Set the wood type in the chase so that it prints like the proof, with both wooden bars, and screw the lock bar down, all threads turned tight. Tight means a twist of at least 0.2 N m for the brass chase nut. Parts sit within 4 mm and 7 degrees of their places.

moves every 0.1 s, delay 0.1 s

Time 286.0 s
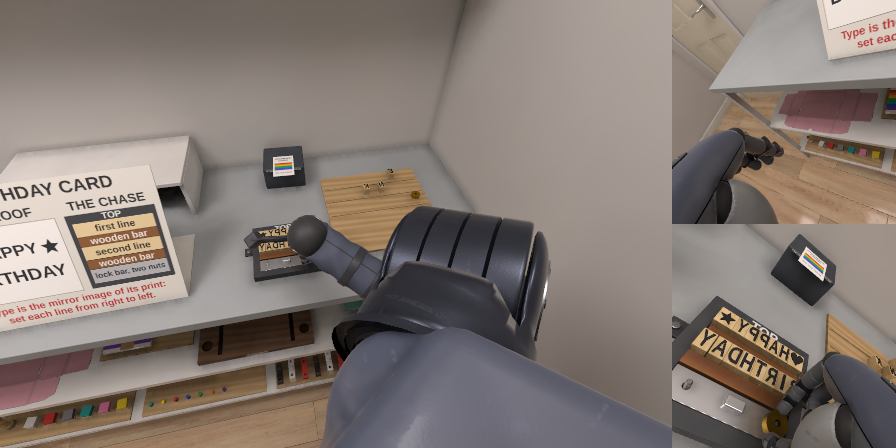C548 R481654364499600501491499600010t517529624i515564626m507544563r490542556l478542551e553627300 L351638249500600500587500451096t515512623i521394624m504394625r487393622l472396602e397583159 E440548

Rt498505499i501493498
Rt499502500i500497500
Rt500499500i500501500
Rt500498500i500502500
Rt500497500i500503500
Ri500502500
Rt500499500
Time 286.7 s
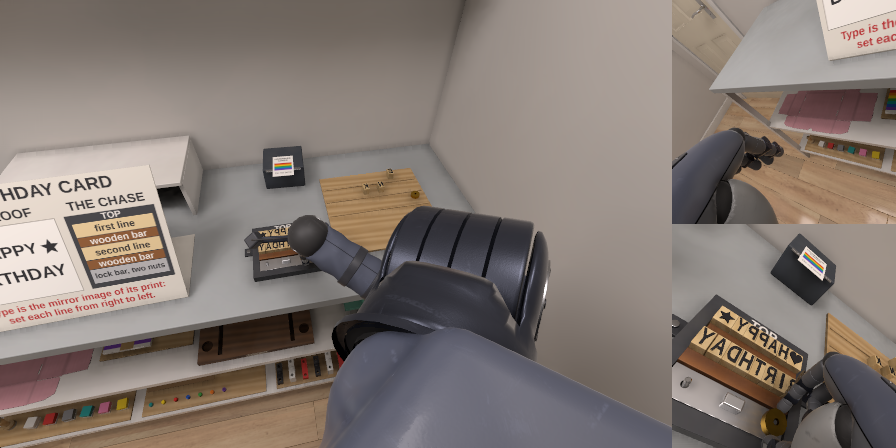C548 R481654363500600500491499600015t516526624i515568626m507544563r490542556l478542551e553627301 L350638249500600500587500451096t515512623i521394624m504394625r487393622l472396602e396583159 E440548

hold
R499499500500497500500i500501500m500499504r500499504l500499501
R500500500499480500500t499499500m500500506l501497503
R501501500499461499500m500500506r500497504l501497504
R501500500500452500500m500500502r500499505l501499505
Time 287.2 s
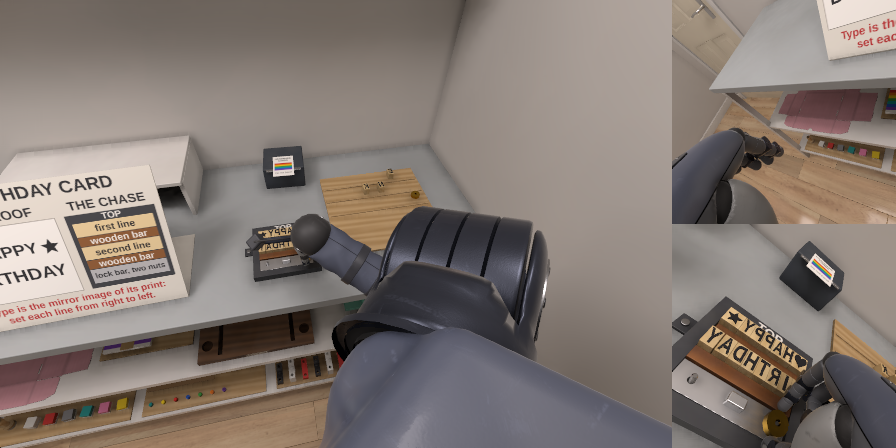C548 R481654364500600500470500595016t516526624i515569626m507544568r490541560l478540554e562621306 L351638249500600500587500451096t515512623i521394624m504394625r487393622l472396602e397583160 E440548

R501501500500451501500m500500502
R500501500500450501500i500499499m500500502l500500503
R499500499499450501500r500500501
R499500500499454501500m499500502l500500501
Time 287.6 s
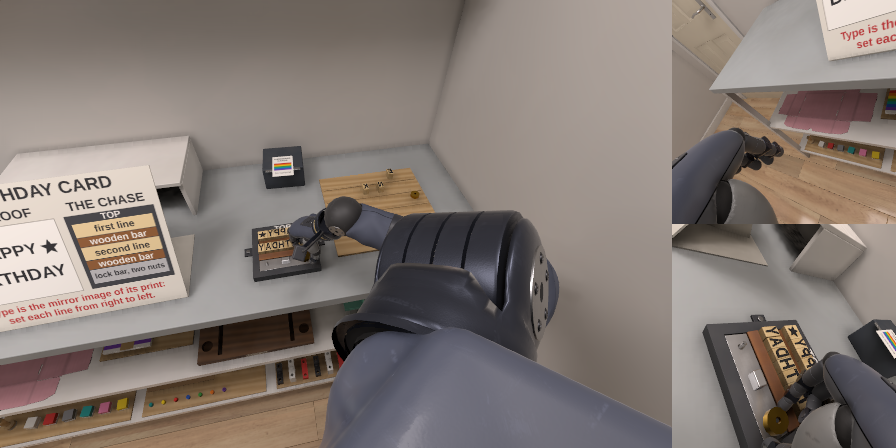C548 R481655363501600501412501548016t515525624i515569625m507544571r490540564l479539558e577598325 L350638249500600500587500451096t515512623i521394624m504394625r487393622l472396602e396583160 E440548

R500499501499457501500e497453543
R501499501500458501500
R500499500500458501500m500500501
R499499500499457500500
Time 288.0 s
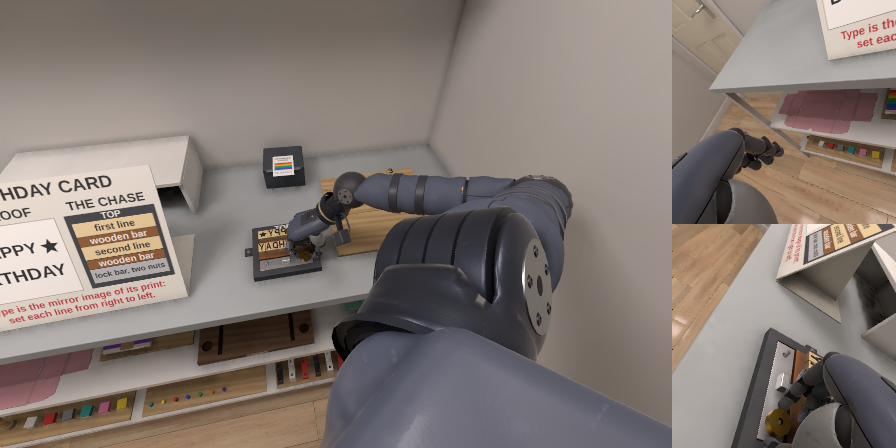C548 R481654363501600501401501484016t515525624i515569625m506544572r490540565l478539559e573583340 L351638249500600500587500451096t515512623i521394624m504394625r487393622l472396602e396583159 E440548

R499499501499454500500
R500500501500451501500m500500501r500500501
R500500500500450501500
R500499500499450500500m500500501
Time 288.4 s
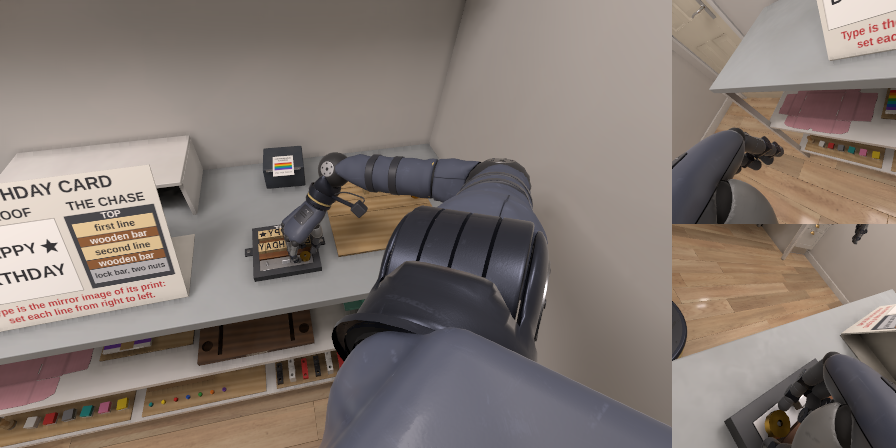C548 R481654363500600501436500423016t515525624i515569625m506543573r490540565l478539559e558587348 L351638249500600500587500451096t515512623i521394624m504394625r487393622l472396602e396583159 E440548

R500499500500451499500l500500501
R500500500500457499500
R500500500500476499500
R500500500500493500500
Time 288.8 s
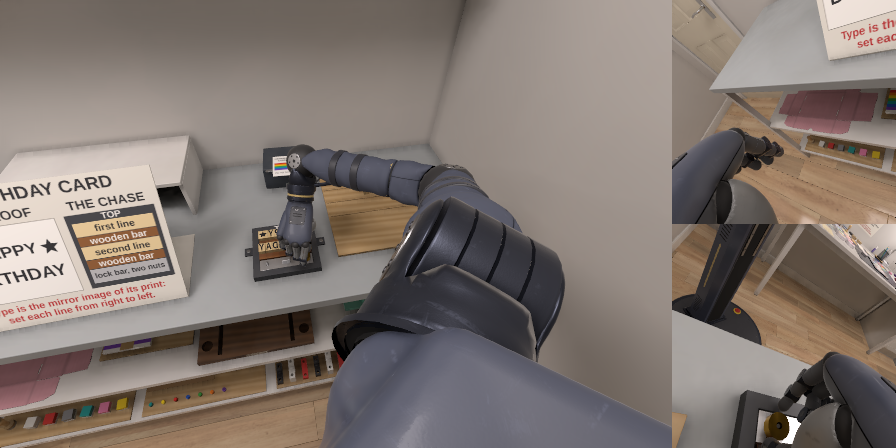C548 R481654363500600500498500400016t515525624i515569625m506543574r490540566l478539560e544592351 L351638249500600500587500451096t515512623i521394624m504394625r487393622l472396602e397583159 E440548

R501500500500499500500
hold
Rt500505500i500497500
hold
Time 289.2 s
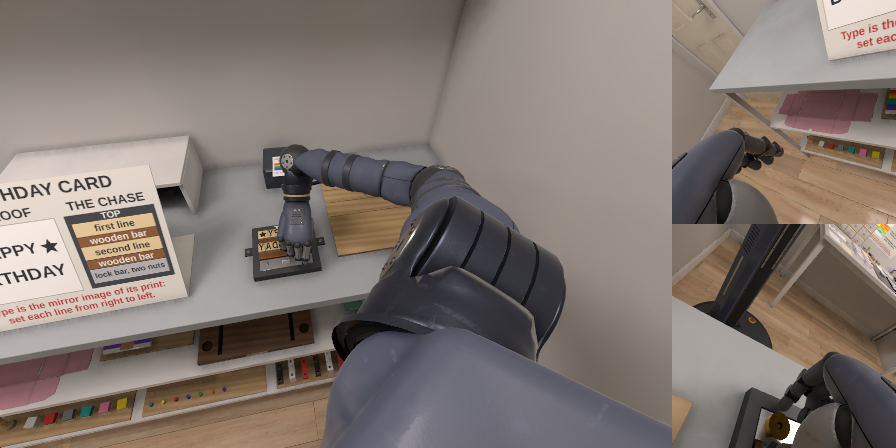C548 R481654364500600500500500400015t515525624i515569625m506543574r490540566l478539560e543592351 L350638249500600500587500451096t515512623i521394624m504394625r487393622l472396602e396583159 E440548

Ri500497500
Rt500499500i500497500
Ri500497501
Ri500496500
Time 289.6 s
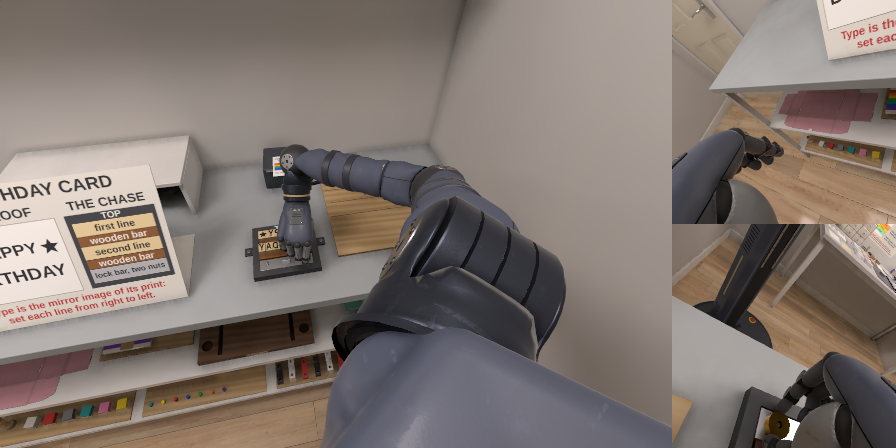C548 R481654364500600500500500400012t515527625i515565625m506543574r490540566l478539560e544592351 L351638249500600500587500451096t515512623i521394624m504394625r487393622l472396602e396583159 E440548

Rt500504499i500498499
Rt501509498i501494498m500500498r500500498l501500498
R500501500500506500500m500500497r500500497
R500500500500525500500t500508498i501494498m500500497l501501497
R501500499500542500500m500500497r500500497
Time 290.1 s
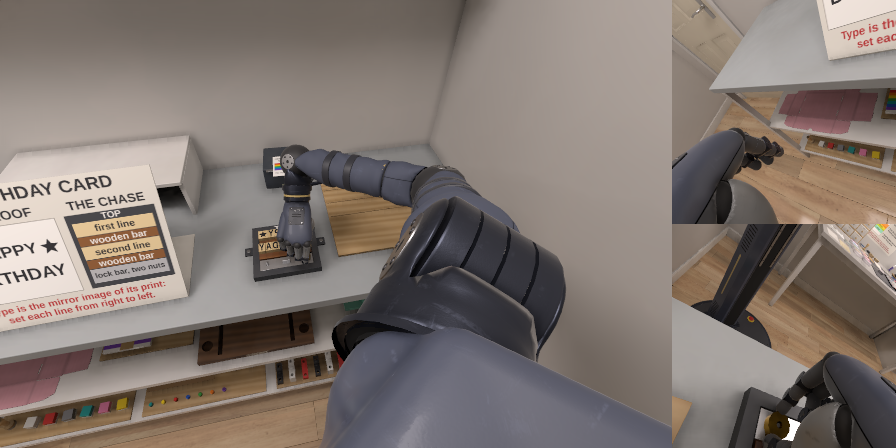C548 R481654363500600500491500400010t515529624i516564625m506543571r490540563l479539558e548591350 L351638249500600500587500451096t515512623i521394624m504394625r487393622l472396602e396583159 E440548

R501500499500548500500m500500497r500500497l500500498
R500500500500549500500m500500497r500500497l500500498
R500500500500549500500t503507499m500500497r500500497l500500498e538483486
R500499500500548500500
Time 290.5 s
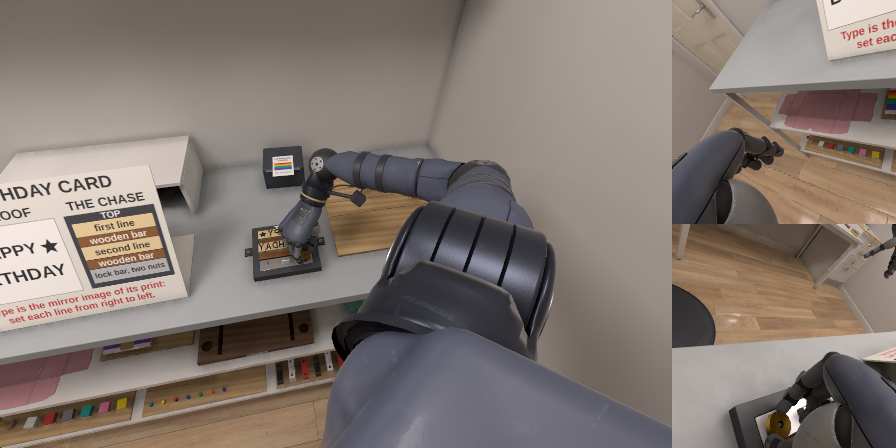C548 R481654363500600500427500432010t514529624i516565625m506544568r490540560l479540555e564584346 L350638249500600500587500451096t515512623i521394624m504394625r487393622l472396602e396583159 E440548

R500500501500545500500m500500497r500501498l500501498
R500500500501543500500e525498481
R500500500501543500500e522525467
R501500500500543501500i500492498m500501499r499501499l500501499e515541458
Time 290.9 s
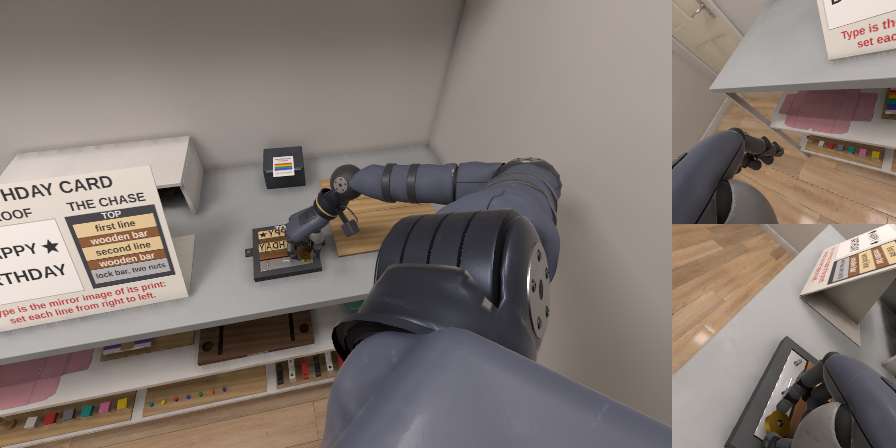C548 R481655363501600500400501494010t515530624i516565625m506544565r491541558l479541553e576586336 L351639249500600500587500451096t515512623i521394624m504394625r487393622l472396602e396584160 E440548

R501500500500544500500e505547455
R500500500500547499500i501493499r499501499
R500500501501549499500
R501500501501549499500
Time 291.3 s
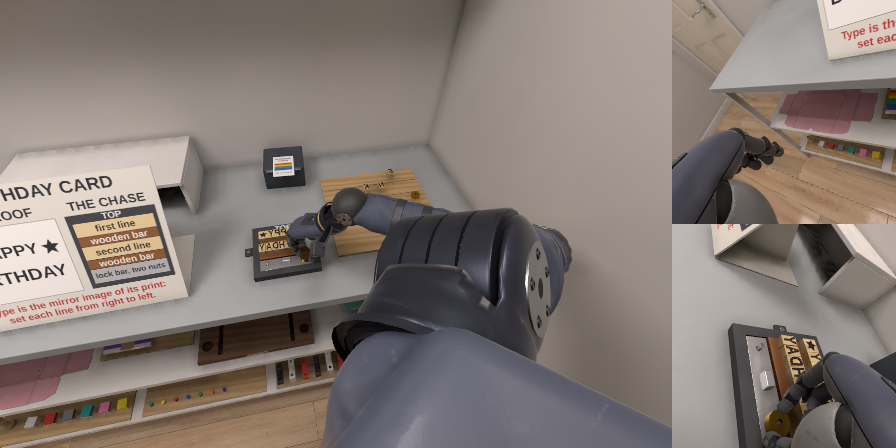C548 R481655363500600499419500559010t516531624i515566625m506544564r490542557l478542552e574608316 L351638249500600500587500451096t515512623i521394624m504394625r487393622l472396602e396583160 E440548

R501500501501549499500t500505499i501491498r500501500
R501501501500549499500
R501500501500536499500
R501500500501516499500t499506498i500493498
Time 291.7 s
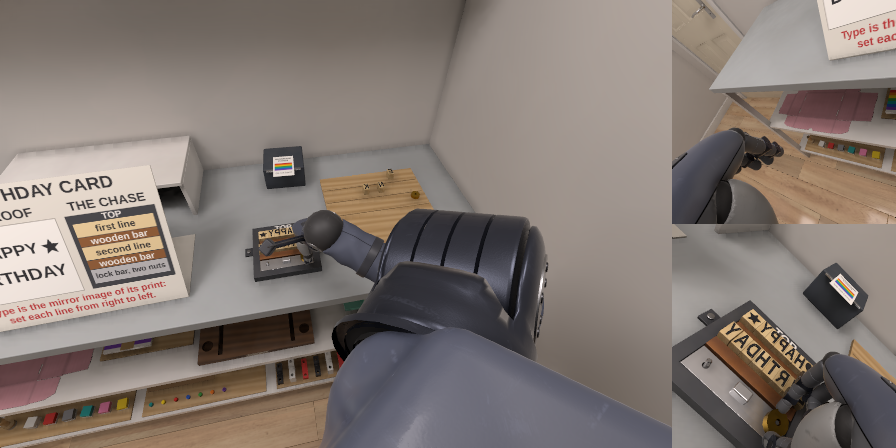C548 R481654363499600499473500596010t517530624i516565626m506545564r490542557l478542552e559623304 L351639249500600500587500451096t515512623i521394624m504394625r487393622l472396602e397583160 E440548

hold
hold
R501500500500500500500
hold
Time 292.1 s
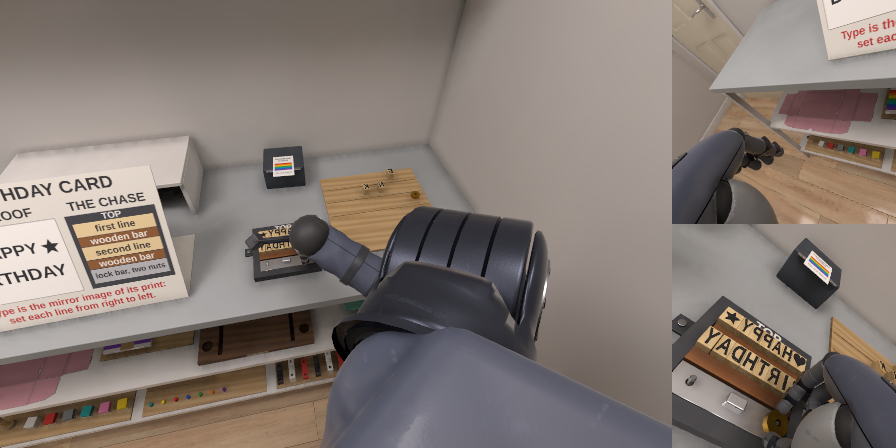C548 R481654363500600500487500599010t516530624i515565625m506545564r490543557l478542552e554626301 L351638249500600500587500451096t515512623i521394624m504394625r487393622l472396602e396583159 E440548

hold
hold
hold
R501500500500500500500
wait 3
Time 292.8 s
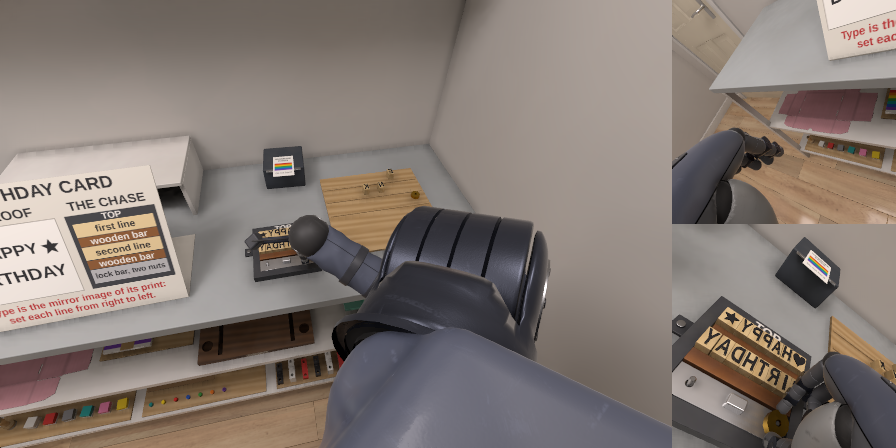C548 R481654363499600500488500599011t516529624i515565626m506545564r490543557l478542552e554626301 L351639249500600500587500451096t515512623i521394624m504394625r487393622l472396602e397583159 E440548

Rt499504499i500495499
Rt500501500i500499500
Rt500499500i500501500
Rt500498500i500502500
R500500500t500498500i500502500
Rt500498500
Ri500501500
hold
R500500500500493500500
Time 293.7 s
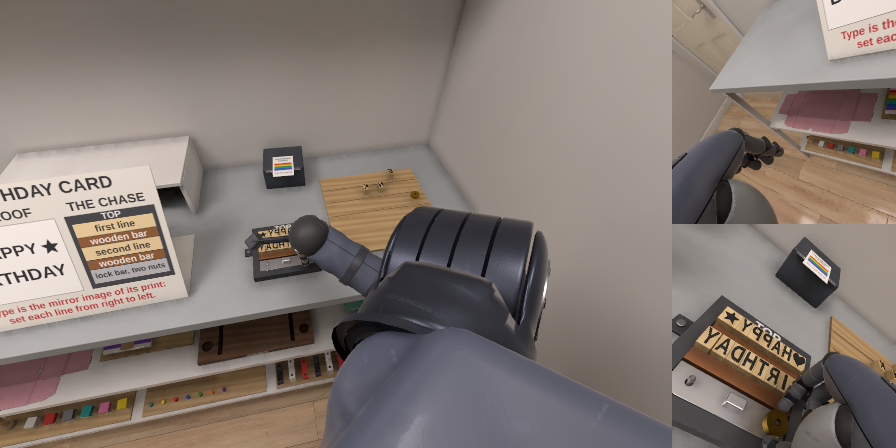C548 R481654363500600500488500599015t516527624i515568626m506545564r490543557l478542552e554626301 L351638249500600500587500451096t515512623i521394624m504394625r487393622l472396602e396583160 E440548

R501500500500474499500
R502500501500458500500
R502500501499453501500
R501500500499452501500
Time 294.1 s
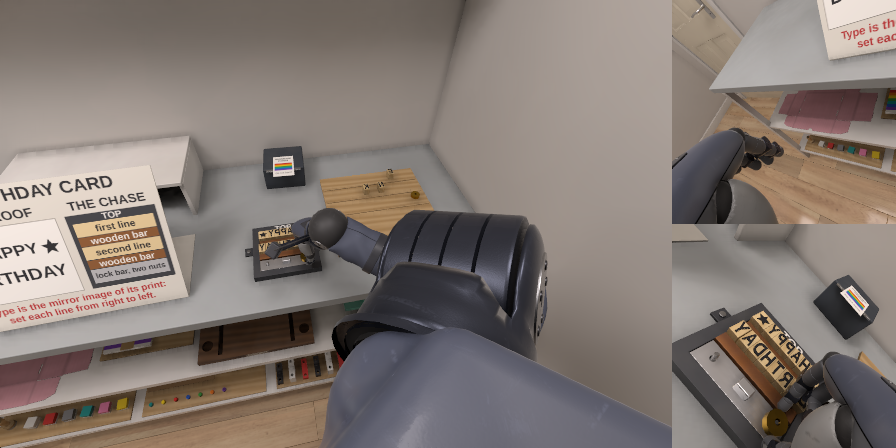C548 R481655364501600500439500579015t516527624i515568626m506545564r490543557l478542552e569614311 L350638249500600500587500451096t515512623i521394624m504394625r487393622l472396602e396583160 E440548

R499500499500452501500
R499500499500453501500
R500500500500456501500
R500499501499459501500e493458540
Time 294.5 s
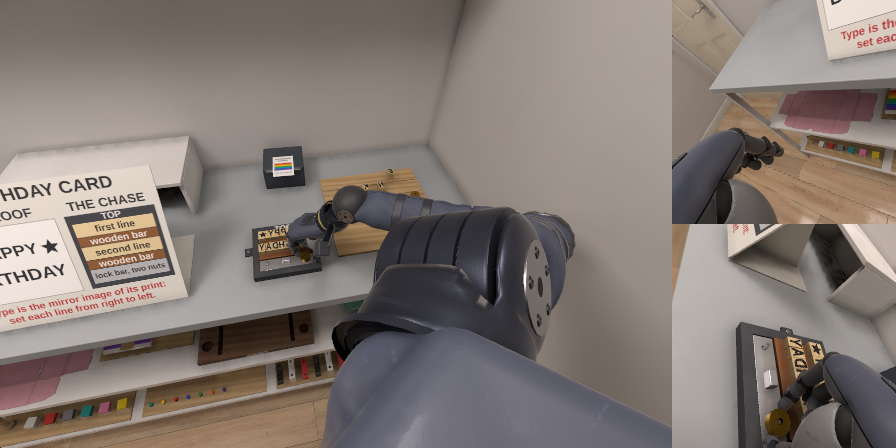C548 R481655363501600500404501527015t516527624i515569626m506545564r490543557l478542552e578595327 L351638249500600500587500451096t515512623i521394624m504394625r487393622l472396602e396583159 E440548

R500499501499459500500
R500499501500459501500m500500501r500500501l500500501
R500499501500457501500t500499500m500499504r500498503l501498502e476504517
R500500500499454500500m500500506r500498504l500498503
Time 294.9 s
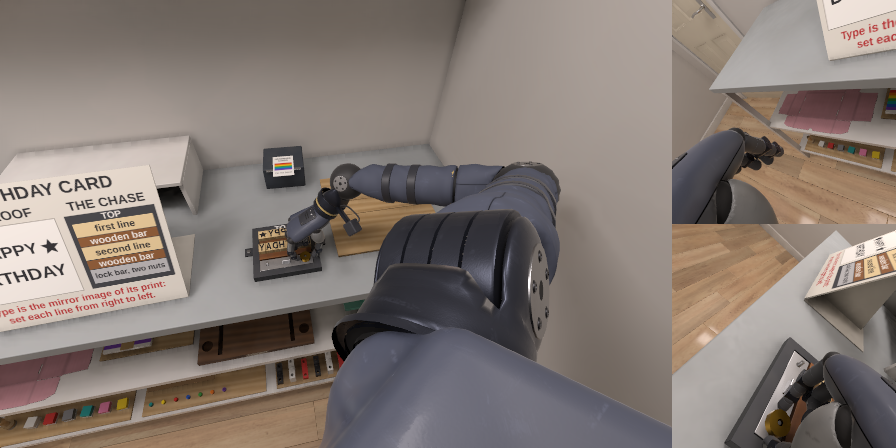C548 R481655363500600501410501457015t516526624i515569626m506544565r490542558l478541553e569584343 L350638249500600500587500451096t515512623i521394624m504394625r487393622l472396602e396583159 E440548

R499499500499452500500m500499506r500498503l500500503
R499499501500452501500m500500504r500499503l500500503
R500500500500452500500t500499500m500499503r500499503
R500500499500452500500t499499500m500500502
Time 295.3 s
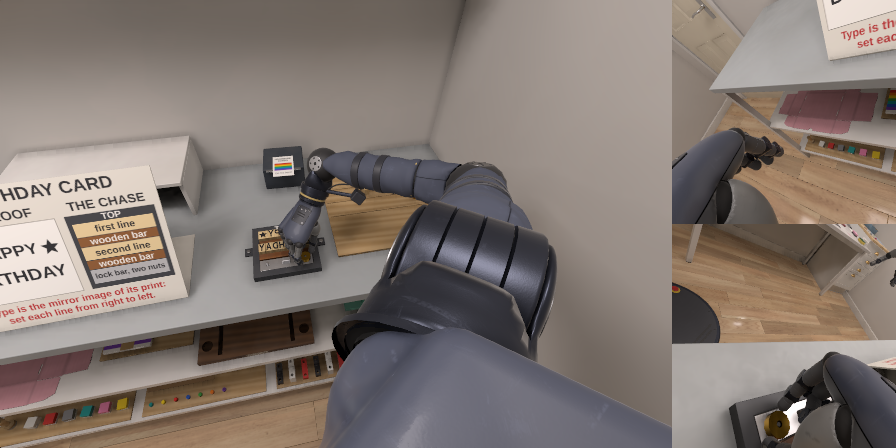C548 R481655363500600500462500408015t516526624i515569626m507543571r490540563l478540557e553590349 L351638249500600500587500451096t515512623i521394624m504394625r487393622l472396602e396583159 E440548

R500499500500464500500m500500502r500500502l500500502
R500500500500483499500m500501502r500500502
Rl501500501
Rr500501501
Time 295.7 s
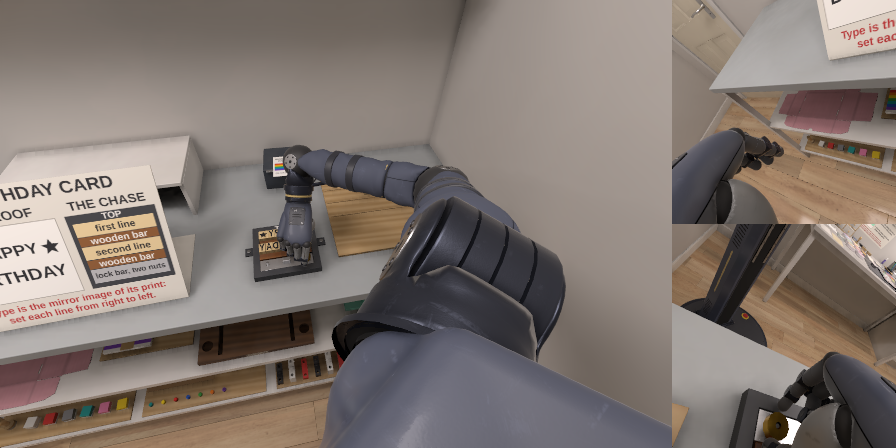C548 R481654363500600500495500400016t515525624i515569626m507544574r490539565l478540559e545592351 L351639249500600500587500451096t515512623i521394624m504394625r487393622l472396602e397583160 E440548

Rr500501501l501499501
Rt500504500i500494500
R500500501
Rt500504500i500494500
